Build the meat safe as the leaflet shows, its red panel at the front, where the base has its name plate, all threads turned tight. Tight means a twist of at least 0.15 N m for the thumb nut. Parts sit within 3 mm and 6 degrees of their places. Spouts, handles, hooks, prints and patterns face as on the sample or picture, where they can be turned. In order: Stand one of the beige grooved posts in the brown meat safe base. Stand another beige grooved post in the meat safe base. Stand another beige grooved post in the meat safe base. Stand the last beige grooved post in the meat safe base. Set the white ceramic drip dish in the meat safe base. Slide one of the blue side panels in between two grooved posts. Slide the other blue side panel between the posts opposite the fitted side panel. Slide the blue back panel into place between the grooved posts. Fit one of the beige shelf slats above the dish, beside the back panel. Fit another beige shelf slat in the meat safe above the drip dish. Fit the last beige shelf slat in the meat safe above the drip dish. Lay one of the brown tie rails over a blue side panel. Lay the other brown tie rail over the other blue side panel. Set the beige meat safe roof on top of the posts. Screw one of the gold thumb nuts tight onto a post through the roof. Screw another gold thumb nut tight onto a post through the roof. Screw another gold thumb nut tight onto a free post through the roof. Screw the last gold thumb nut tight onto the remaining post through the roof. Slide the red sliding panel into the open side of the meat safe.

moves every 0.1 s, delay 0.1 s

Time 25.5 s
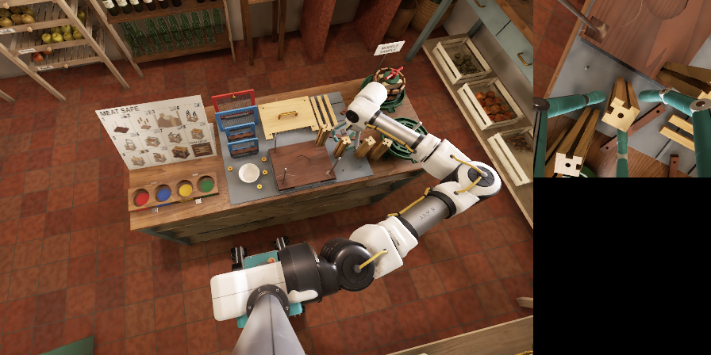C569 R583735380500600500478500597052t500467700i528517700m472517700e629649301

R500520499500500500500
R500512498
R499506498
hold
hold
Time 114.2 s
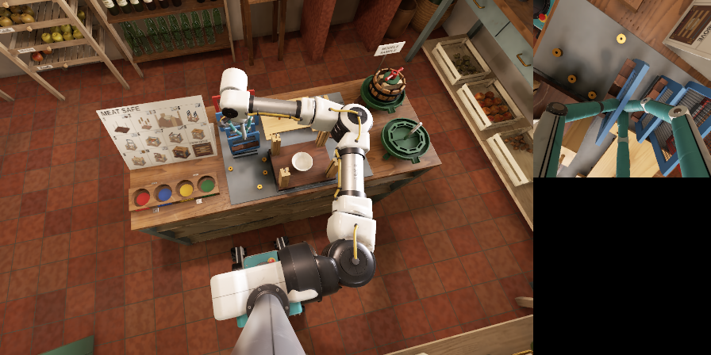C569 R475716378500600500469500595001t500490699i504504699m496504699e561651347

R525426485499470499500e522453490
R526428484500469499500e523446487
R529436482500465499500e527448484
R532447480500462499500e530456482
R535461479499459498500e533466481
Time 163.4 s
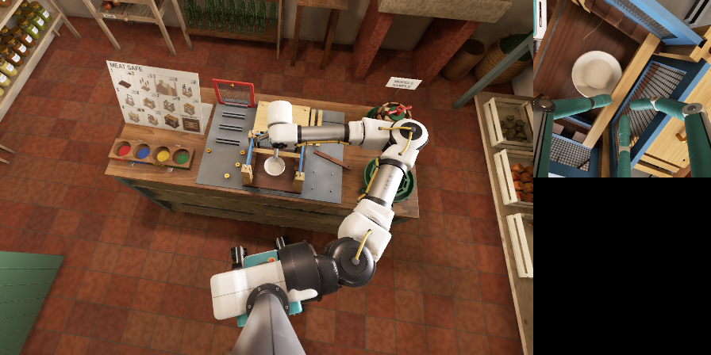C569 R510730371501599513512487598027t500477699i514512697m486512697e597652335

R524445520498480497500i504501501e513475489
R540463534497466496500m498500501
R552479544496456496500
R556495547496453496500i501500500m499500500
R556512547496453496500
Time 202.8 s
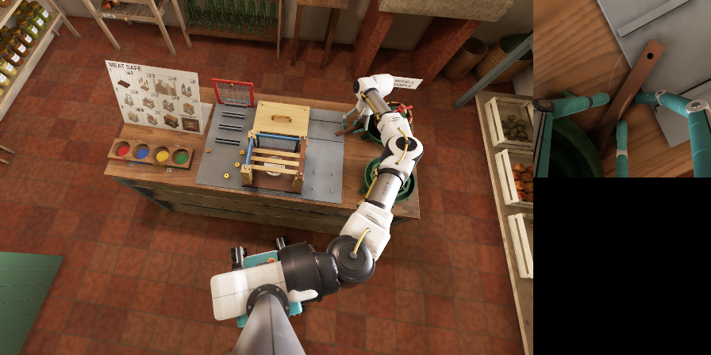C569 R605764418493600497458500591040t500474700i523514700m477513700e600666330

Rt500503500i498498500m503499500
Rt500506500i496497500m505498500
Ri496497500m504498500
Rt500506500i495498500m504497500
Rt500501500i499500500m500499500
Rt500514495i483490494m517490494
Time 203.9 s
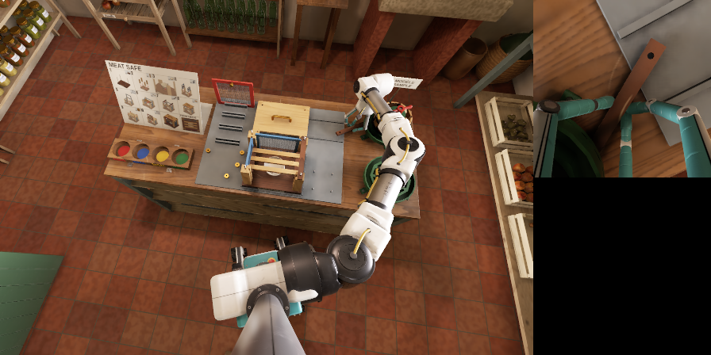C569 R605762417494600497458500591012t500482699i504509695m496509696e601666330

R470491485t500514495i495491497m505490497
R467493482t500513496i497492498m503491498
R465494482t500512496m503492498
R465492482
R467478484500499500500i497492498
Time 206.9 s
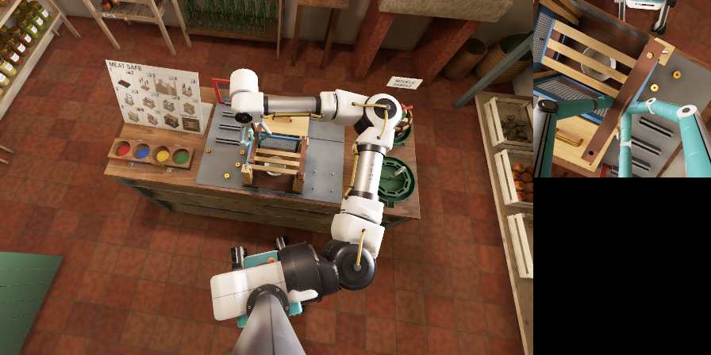C569 R485707365505600499402506519013t500482698i505509695m496509696e572637344

R483504491
hold
hold
hold
hold
hold
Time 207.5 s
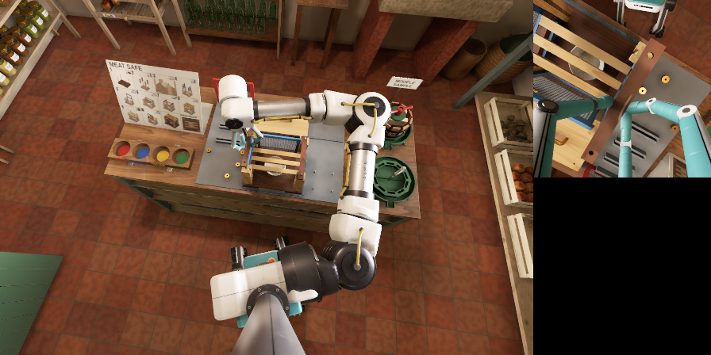C569 R480709362505600499401505514013t500482698i505509695m496509696e566637345

hold
R499499499
R499499500
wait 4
R499502499500500498500
R499504499501500496500
R499506498501500495500
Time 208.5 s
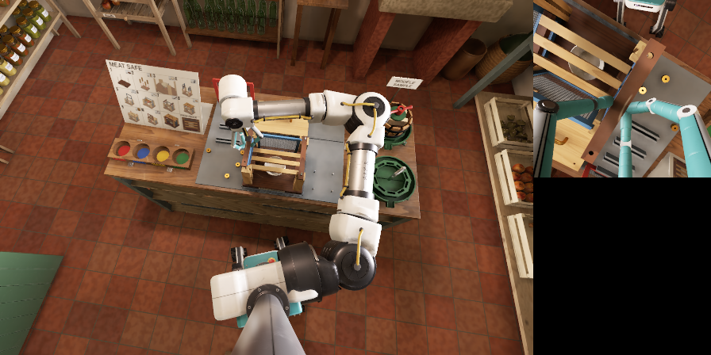C569 R480709363506600499401506514013t500482698i505509695m496509696e566637346

R499506498501500495500
hold
hold
hold
hold
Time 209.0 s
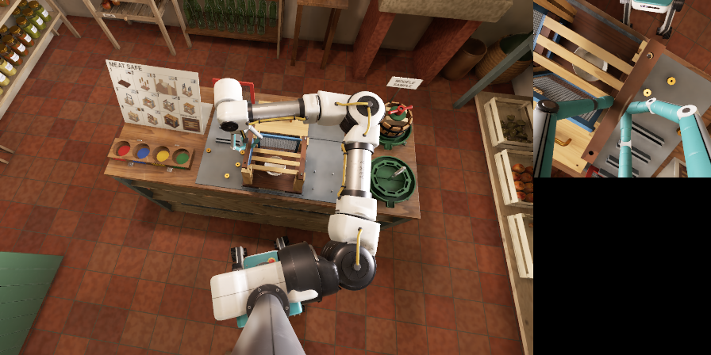C569 R480711362511599500402511514013t500482698i505509695m496509696e562638346

hold
R499501498500500499500
R499504498
R499506498500501498500
R499507499
R499507499
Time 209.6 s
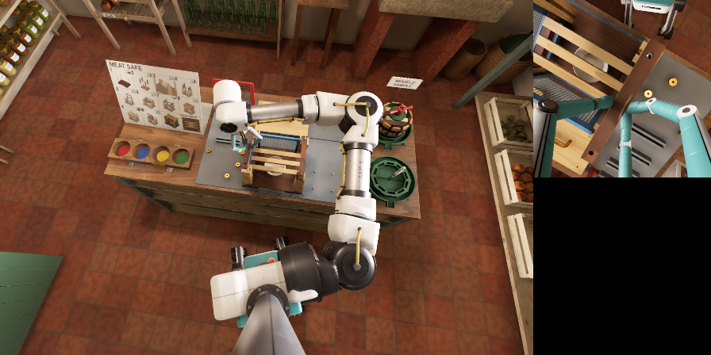C569 R480712362512599500402512514013t500482698i505509695m496509696e562638346

R499507498
R499506498
R499506498
R499506499
R499507499
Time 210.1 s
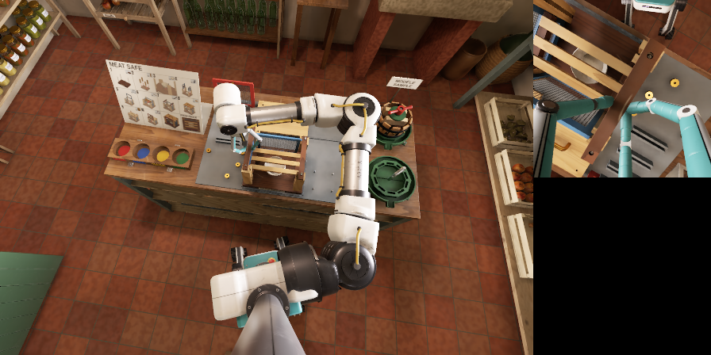C569 R480716362513599500402513515013t500482698i505509695m496509696e561640347

R500507499
R500507499
R500507498
R499507498
R499507498
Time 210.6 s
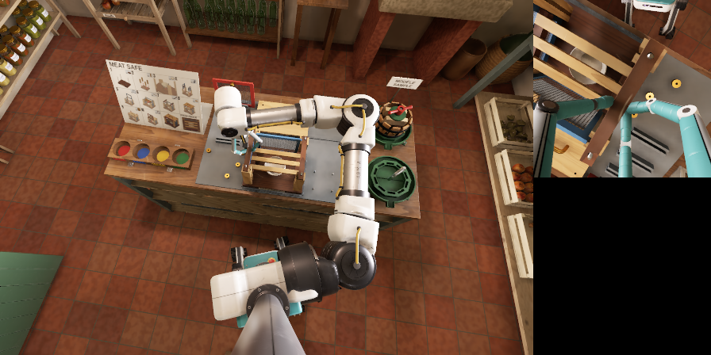C569 R480719362513599500402513515013t500482698i505509695m496509696e561641347

R499507499
R500497499
hold
hold
hold
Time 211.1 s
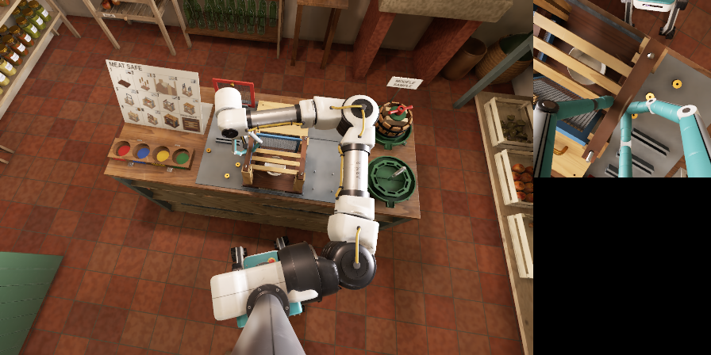C569 R480720362513599500402513515013t500482698i505509695m496509696e561642347

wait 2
R499499498t500517495
R499500498502500500500
R499502497503500500500
R499504497
R499506498t500516495i492490496m508488495
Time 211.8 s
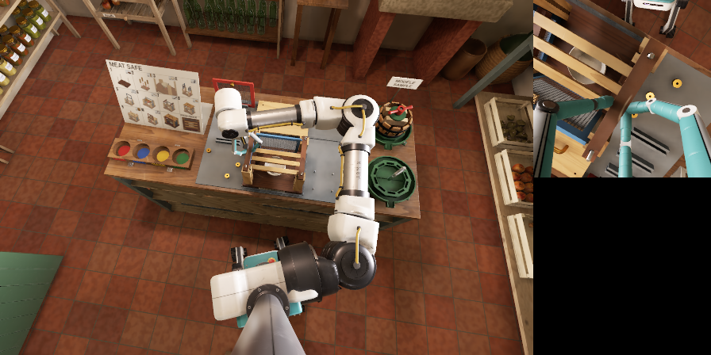C569 R480720362513599501402512515013t500482698i505509695m496509696e562642347

Rm507488495
Rt500515495i493490496
Rm507489496
hold
Rt500517495i492490496m508488495
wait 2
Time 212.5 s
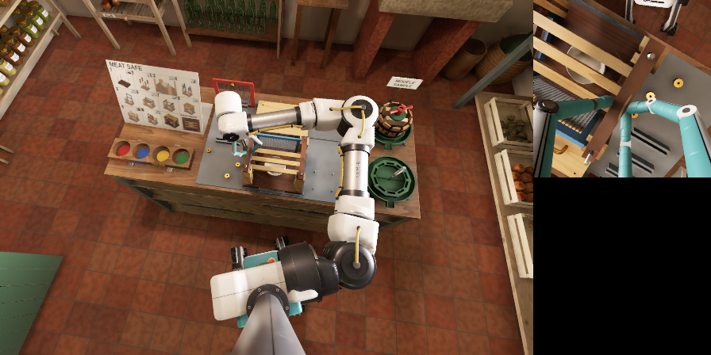C569 R480721362513599502402512515013t500481698i505509695m495509696e562643347

hold
hold
Rt500516495i493490496m507489496
R499500498
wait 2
Rt500511497i495493498m505492497
Rt500503499i499498499m501498499
Rt500499500i501500500m499500500
Rt500499500i501501500m499501500
Rt500499500i502501500m499501500
Rt500498500i502501500m498501500
Rt500493500i510503501m490503501
Ri513503503m487503503
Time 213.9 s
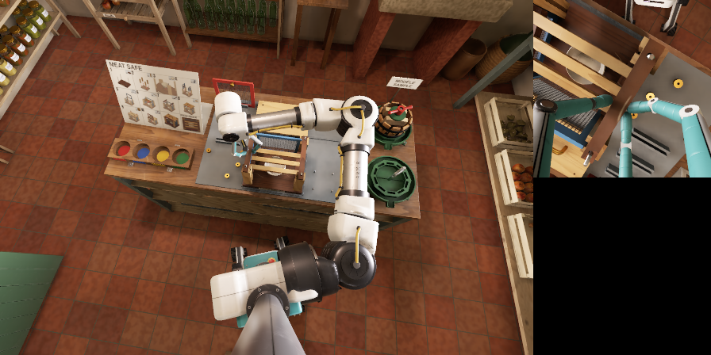C569 R480722362513599502402512515019t500478699i507511695m493511696e561643347

Ri512502503m488502503
Rt500500501i507501502m492501502
R499497499i504500501
R499492499
R500484500i502500501
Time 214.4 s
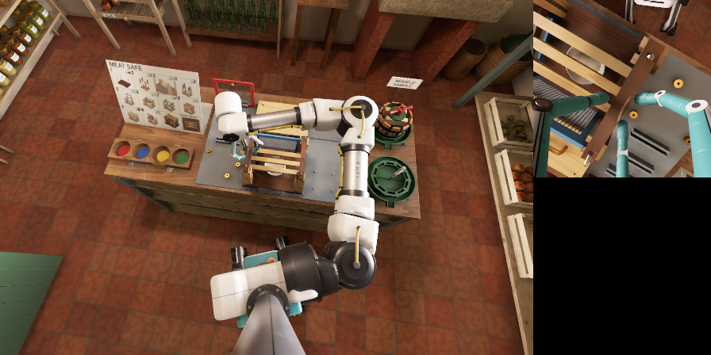C569 R480722362513599502402512515040t500473700i522513699m478514699e561643347

R502472504500503501500m499500501
R507463512501509501500
R517462528502521502500m499500500
R527468543503532503500e520486494
R534479555504540504500e525492493
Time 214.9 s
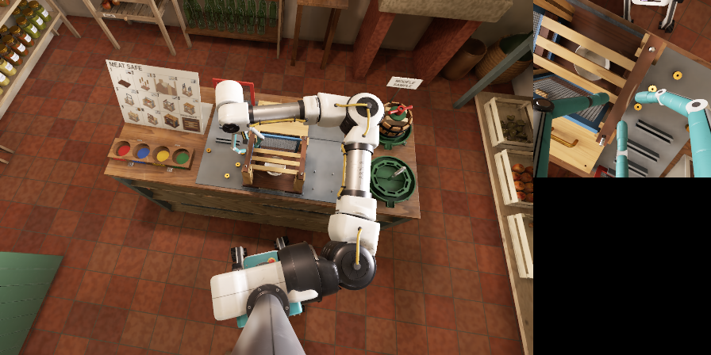C569 R482712366512599502403511524042t500473700i524514700m476514700e564639346

R539492561504544504500e524500494
R539507561504544504500e520507496
R538522559503543504500
R535535555503540503500
R533544552502538503500
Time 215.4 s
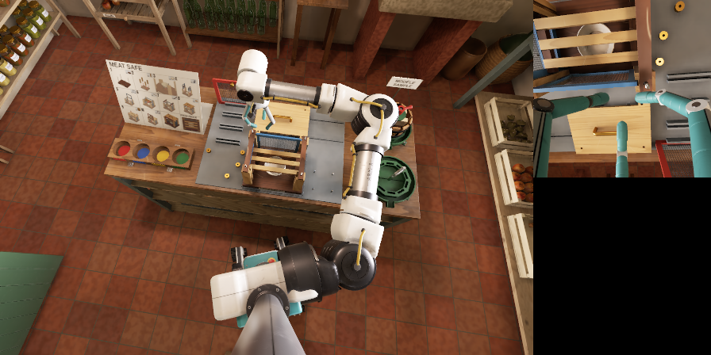C569 R496710389507600501431504572042t500473700i524514700m476514699e572639344

R532548550502537503500
R531550549502536503500
R531550549502536503500
R530549548502535502500e487527504
R528545544501532502500e483525504
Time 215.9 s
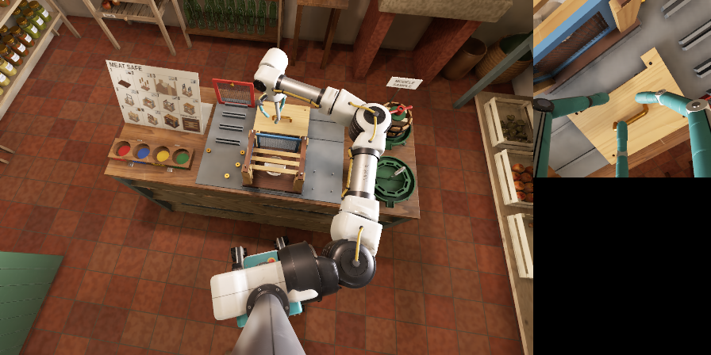C569 R508729410502600499476501597042t500473700i524513700m476514699e572650345

R524540537501528502500e481522504
R518530526501520501500
R511521516501513500500
R506512508501507500500
R502505503
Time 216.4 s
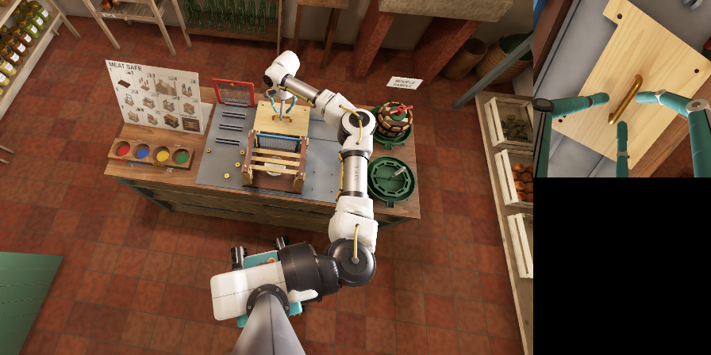C569 R517744424500600499511501599042t500473700i524513700m476514699e565657346

hold
hold
hold
R499499498t500501500i499500500
R499503499t500502500i498499500m501500500
R500508499t500510497i488493496m512493497
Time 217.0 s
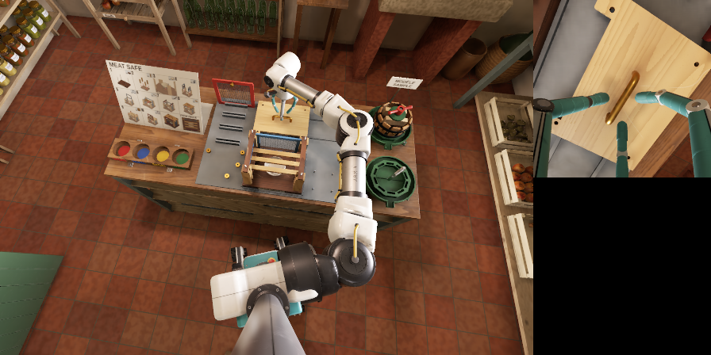C569 R517746425500600500514500599042t500473700i524513700m476514699e565658346

R500515500t500503500i498499500m501499500
R500519500t500505499i494497499m505497499
R499519499501500500500t500497501i504502502m497502502
R499516499
R499510498
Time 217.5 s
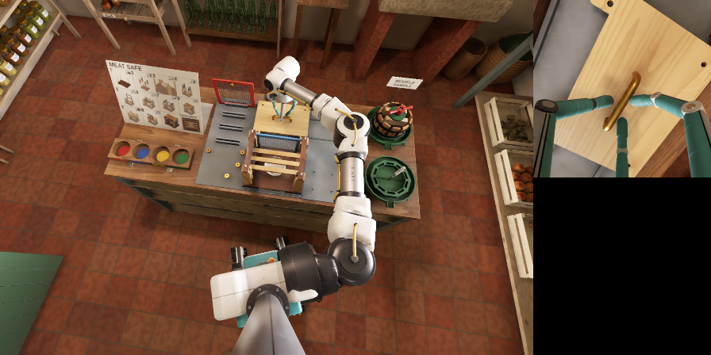C569 R517752425500600499514501599027t500480699i517510699m482511699e563661346

hold
hold
hold
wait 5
Rt500504500i495498500m505497500
hold
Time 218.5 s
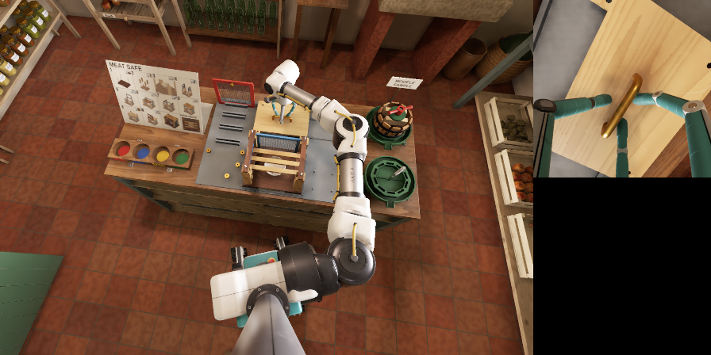C569 R517754425500600500514500599033t500477699i520511700m480512700e563663346

Rt500504500i495497500m505497500
Rt500504500i496497500m505497500
Rt500504500i496497500m505497500
Rt500504500i496497500m505497500
Rt500504501i495497500m505497500
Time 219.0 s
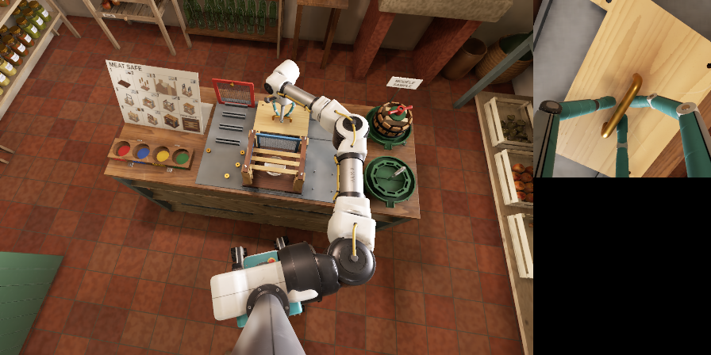C569 R517754425500600500514500599016t500484699i512507700m488507700e563663346

Rt500504501i495498500m505497500
Rt500505500i495498500m505497500
Rt500506500i495497500m505497500
Rt500506500i495497500
Rt500502499i498498499m503498498
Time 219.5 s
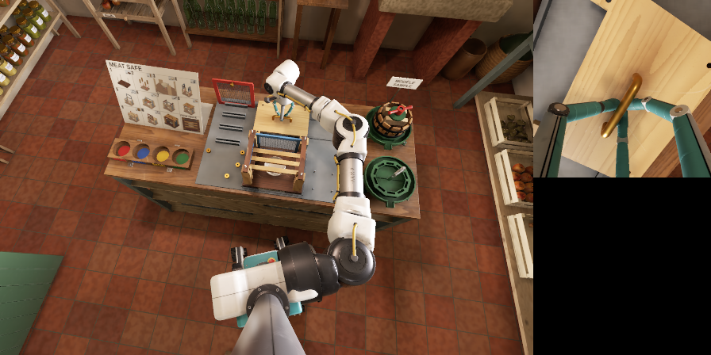C569 R517754425500600500514500599003t500491700i506504700m494504701e563663346

Rt500516492i479487489m522487488
Rt500531483i461477474m540476473
Rt500542476i449470461m551470461
Rt500540477i450471462
R500493498i451471463
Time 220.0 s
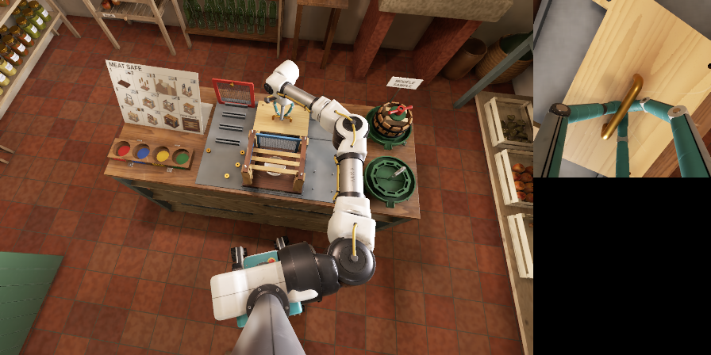C569 R517755425500600500514500599000t500496697i503503699m497503699e563663346

R500487498t500537479
R499475498
R499460498t500496502i497497499m503497499
R499444499t500512495i477486488m523485488e502473502
R499431499t500528486i459476473m541475473e503467501
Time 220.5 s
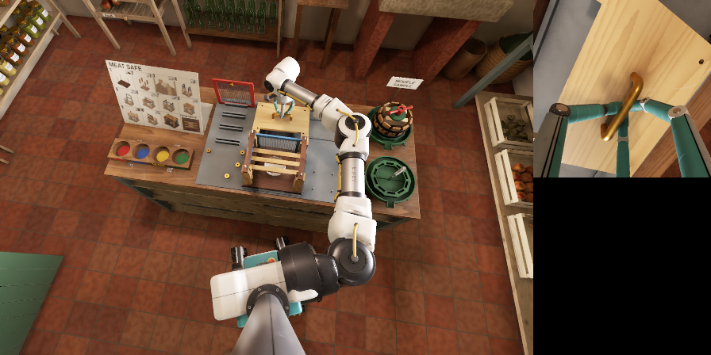C569 R517749425500600500513500599000t500496697i504503699m497503699e565661346

R499421498t500539478i449471462m550471462e501462501
R499418497i450472462e499463500
R499416497e496463499
R499417495t500535481e494464499
R497428482
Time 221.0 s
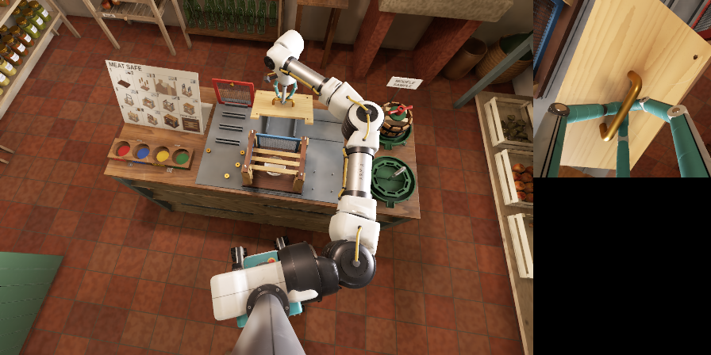C569 R517721425499600501514500599000t500497696i504502699m498503699e567646346

R493449460
R491469438e543484485
R490482426e549491482
R489487420e546492481
R488489418e540494482
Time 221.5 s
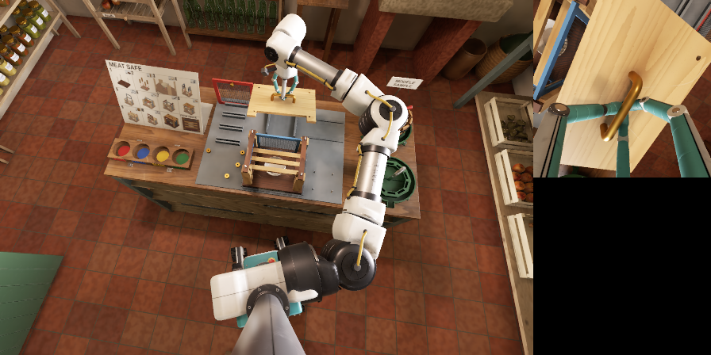C569 R515701410500600501513499599000t500497696i504502699m498503699e578636341

R487489418e534494483
R487490418e529493484
R488491422
R489492428
R491496441
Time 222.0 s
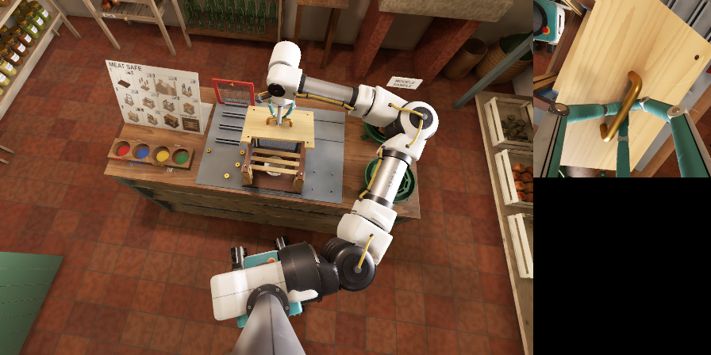C569 R511698379500600501513499599000t500497696i504502699m498503699e591633335

R493501458
R495503475
R497503487
hold
hold
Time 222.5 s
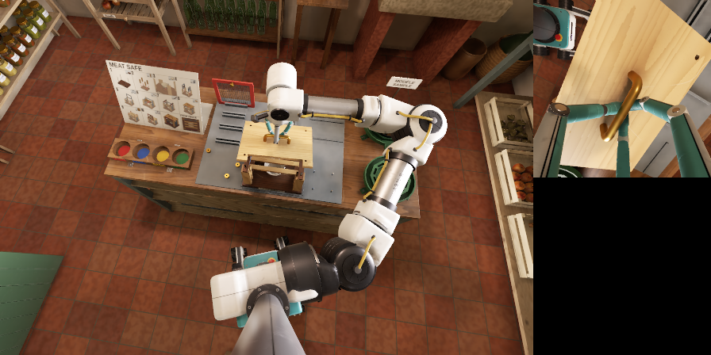C569 R509699364500600501514499599000t500497696i504502699m498503699e595633333

hold
hold
R499502498500502500500
R499506498500504500500
R500509498
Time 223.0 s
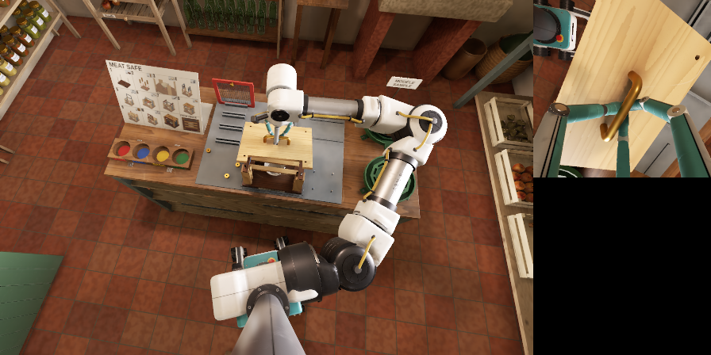C569 R509699363500600500514500599000t500497696i504502699m498503699e595634333

R500510499500503500500
R499510498
R498510496
R498511493
R498513490
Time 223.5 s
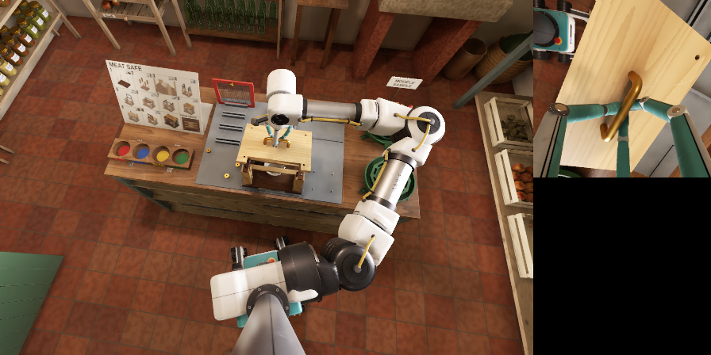C569 R509704363500600500518500598000t500497696i504502699m498503699e595636333

R498514489
R498514489e503506499
R498512492e502503499
R498509496
R499505498
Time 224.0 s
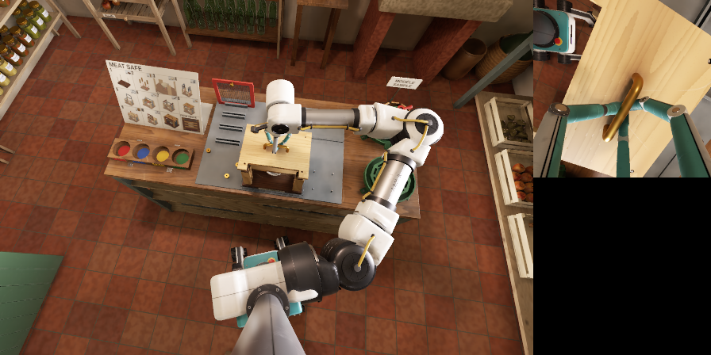C569 R508710359500600500518500598000t500497695i504501699m498503699e596638333

hold
hold
hold
hold
R499499499
R499501499
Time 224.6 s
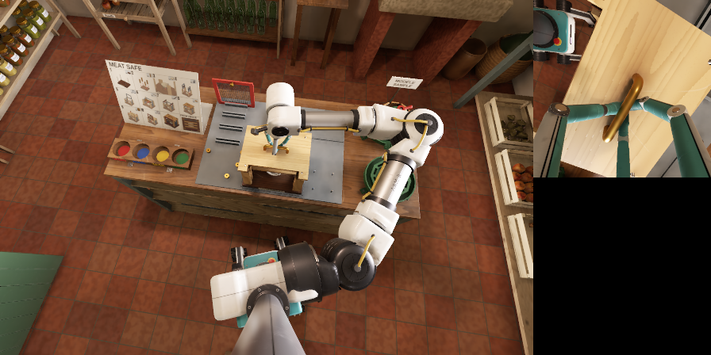C569 R508712359500600500518500598000t500498695i504501699m498503699e596638333

R499503498
R499505498
R499506498
R499506499
R499506499
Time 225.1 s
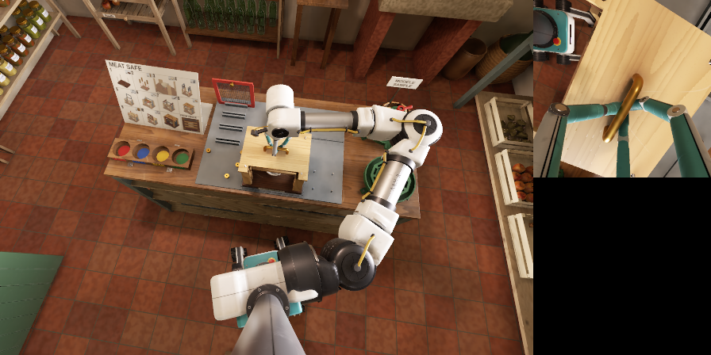C569 R508714359500600500518500598000t500498695i504501699m498503699e596639334

R499505499
hold
R499498499
hold
hold
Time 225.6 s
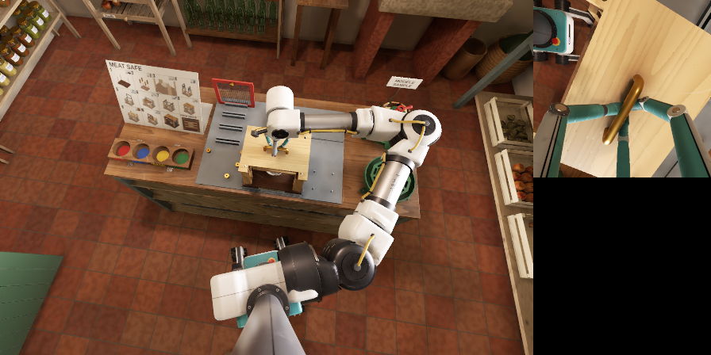C569 R508715360499600500518500598000t500498695i504501699m498503699e596640334

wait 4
R499499498t500528486i456476469m542474469
Rt500508496i480489487m518487487
Rt500486503i507505499m491503499
Rt500479504i516510501m482508501
Ri515510502
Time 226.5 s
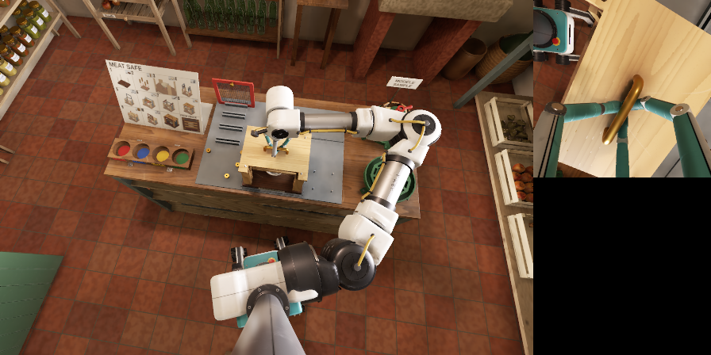C569 R508715360499600500518500598003t500490696i507503697m494504697e596640334

hold
hold
Rm498501500
R499496499m498501500
R499490499
R499476499m500501500
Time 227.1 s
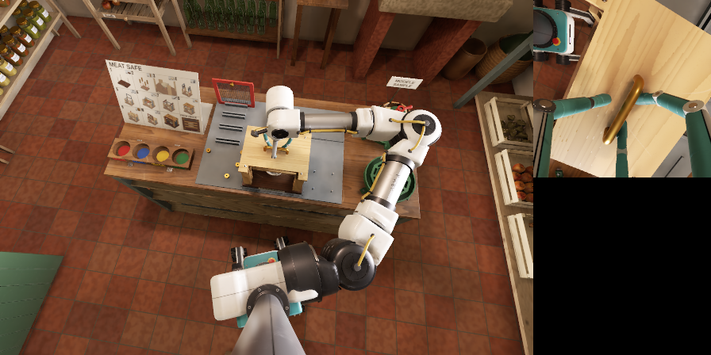C569 R508715360500600500518500598034t500476699i520511699m479511699e596640334

R498461499m501500500
R487456497501489500500
R469461493500472499500
R450475490500455499500e459486519
R436489489500443499500
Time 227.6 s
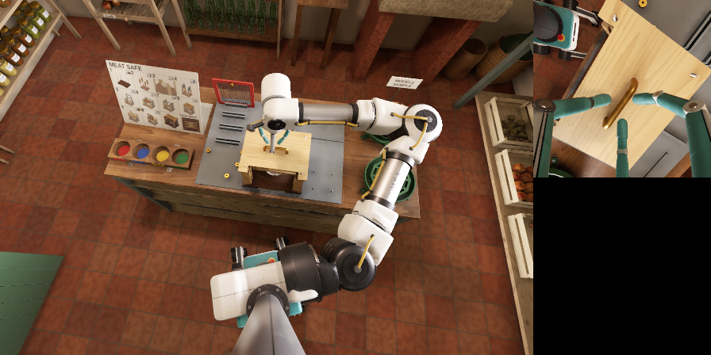C569 R503702359500600500502500600034t500476699i520511699m480512699e593635335

R430501488500437500500
R428510487500435500500
R428516487500434500500
R428521486501434500500e438515517
R430527487500435501500
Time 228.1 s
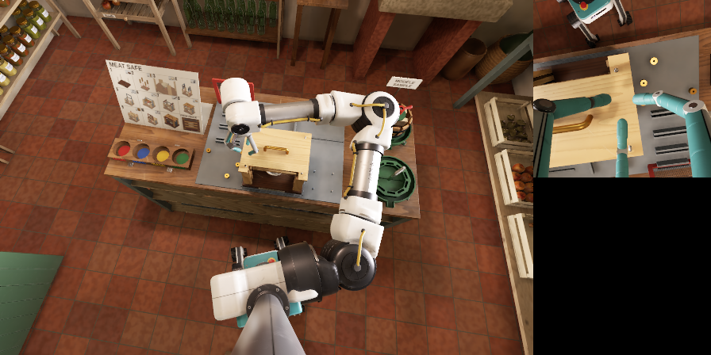C569 R477704354500600500426500567034t500476699i520511699m480512699e570635344

R433535487500438501500
R444548489500449501500
R460561492501463501500
R477571495501478501500e480540503
R489576496e490541501
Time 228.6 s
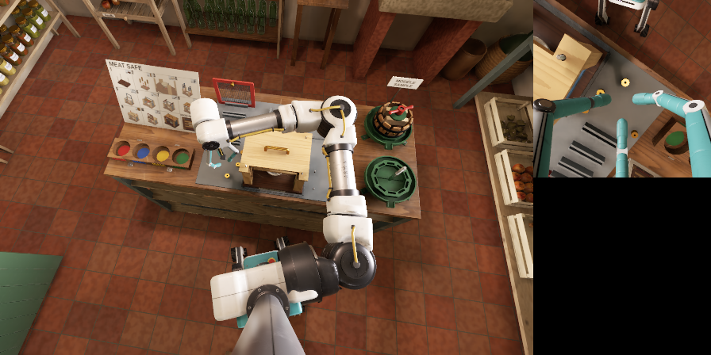C569 R455720350500600500400500502034t500476699i520511699m480512699e548645348

R496574498
R498569498
R499556498
R500541498
R500525499
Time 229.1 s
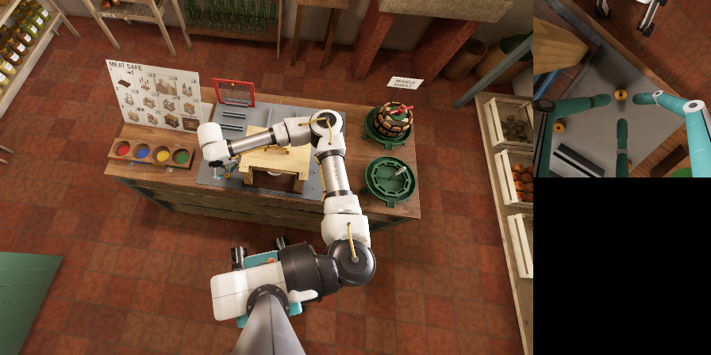C569 R453748350500600500400500496034t500476699i520511699m480512699e544660348

hold
hold
hold
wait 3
R499504499500500499500i499500500
R499509499t500504499i494496498m506496498
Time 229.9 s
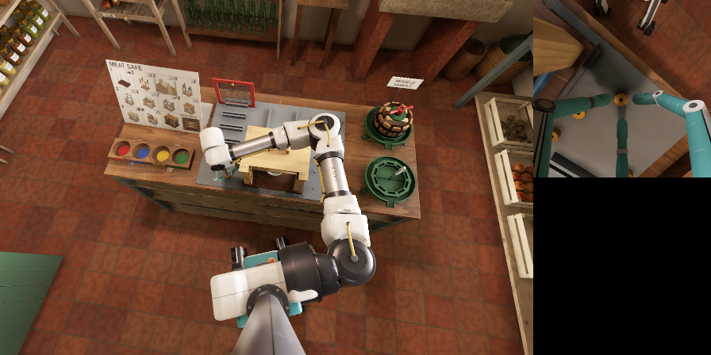C569 R453753350499600500400499496034t500476699i520511699m480512699e544664348

R499516499t500501500i499500500m500499500
R500520499500500499500i501501501
R500521499i503502501m497502501
R500518499
R499511499
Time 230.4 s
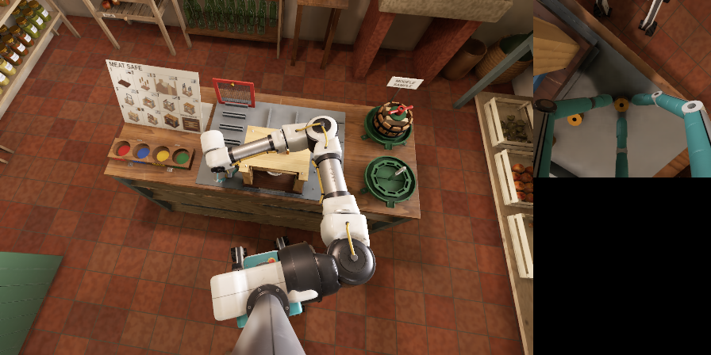C569 R453759350501600500400501496032t500478699i519511700m480511699e543668347

Re499500500
hold
hold
hold
hold
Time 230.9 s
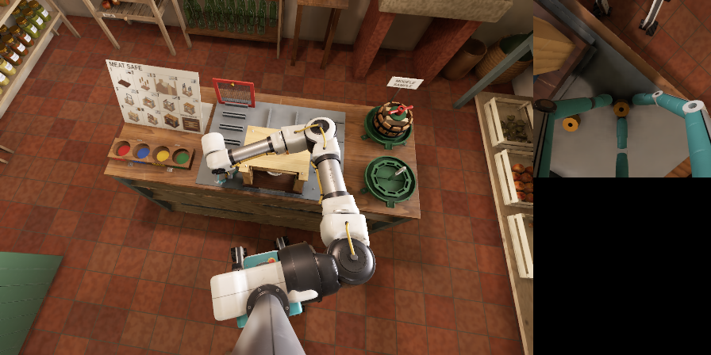C569 R453762350501600500400501496032t500478699i520511699m480511699e542668347

hold
hold
R499500499
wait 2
Rt500504500i496497500m504498500
hold
R500499499t500504500i496497500m504498500
Rt500504500i496498500m504498500
Rt500504500i496498500m504498500
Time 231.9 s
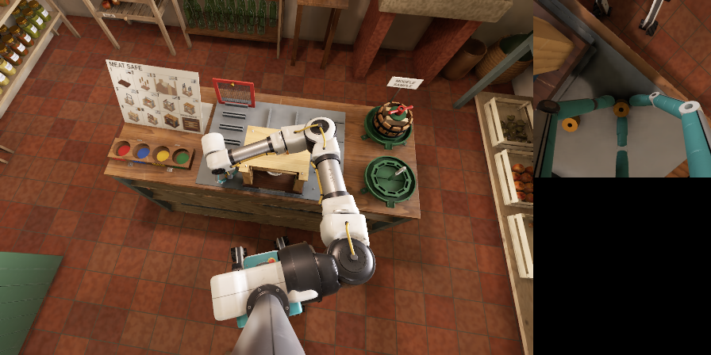C569 R453762350501600500400501496024t500482699i516509699m484509699e542668347

Rt500501500i498499500m501499500
Rt500504498i493496497m506496497
Rt500508497i488493495m511493496
R499496499t500510496i487492494m513493495
R499489499t500509497i488493495
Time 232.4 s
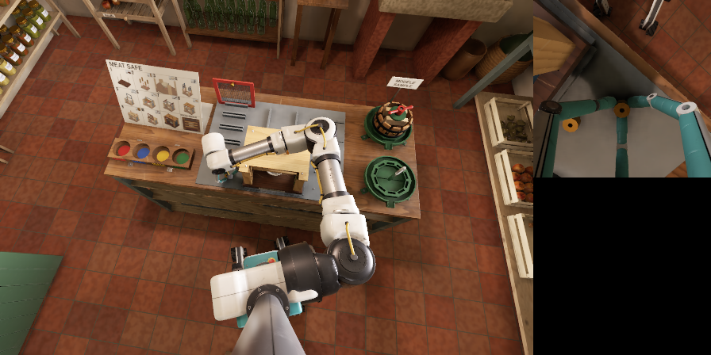C569 R453762350501600500400501496017t500484698i512507699m487507699e542668347

R499475499m512494496
R499459499
R499442499
R499428499e506461503
R501420500500497499500e505455502
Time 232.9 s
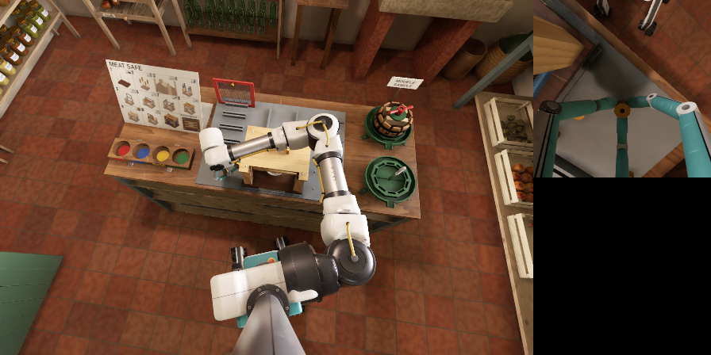C569 R453751350500600500400500496016t500485698i512507699m487508699e543663348

R503417502500492499500e506454501
R508425507499480499500e509461500
R516439514499462499500e516470499
R522455521499447499500e523479498
R526466525500437500500
